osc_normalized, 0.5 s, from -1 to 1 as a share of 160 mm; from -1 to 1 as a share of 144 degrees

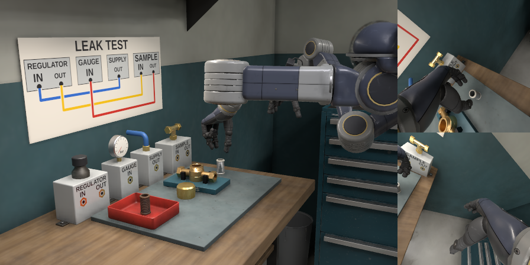R 549 -87 184, 0 0 -100, 100 0 0, 96, tips 15 -12 123, 21 106 124, 4 106 125, -13 107 122, -28 104 102. L 598 162 101, -1 0 -100, -100 7 1, 45, tips 15 -17 124, 24 -77 126, 6 -77 125, -10 -41 66, -22 -39 60. Base. Camera -306 997 427, 75 -62 -22, -64 -77 -2

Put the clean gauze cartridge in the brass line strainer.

[-0.001, 0.004, 0.001, 0.000, 0.000, 0.000, -1.00, 0.000, 0.000, 0.000, 0.000, 0.000, 0.000, 0.000, 0.000, 0.000, 0.000, 0.000, 0.000, 0.000, 0.000, 0.000, 0.006, -0.008, -0.086, 0.000, 0.000, 0.000, 0.07, 0.000, 0.000, 0.000, 0.000, 0.000, 0.000, 0.000, 0.000, 0.000, 0.000, 0.000, 0.000, 0.000, 0.000, 0.000, 0.000, 0.000, 0.000]
